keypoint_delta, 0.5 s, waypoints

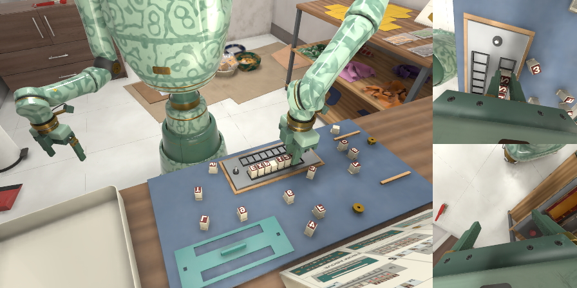R -535 583 594, 0 100 0, 98 0 -22, 110. L 191 537 503, 0 100 0, 34 0 -94, 19. Base. Camera 585, -4 69 73, 100 5 0

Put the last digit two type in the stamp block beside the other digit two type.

R500500500 L499499500505501486495501514
